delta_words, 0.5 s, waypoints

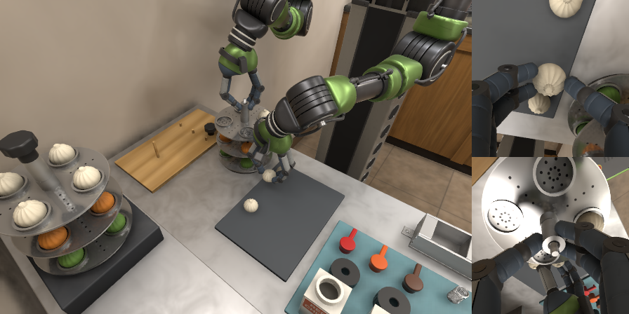R 9 390 596, 10 99 -6, 95 -8 31, 10, tips 0 -14 144, 12 13 146, -12 14 146. L 69 503 460, 0 100 0, -85 0 52, 25, tips 0 22 145, 12 -20 146, -12 -21 147. Base. Camera 575, -2 70 72, 100 3 0

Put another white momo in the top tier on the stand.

R up 2 open 1t500498500i500501500m500502500 L up 2 tipaway 0 close 15t500493498i500506498m500506498 B500500500
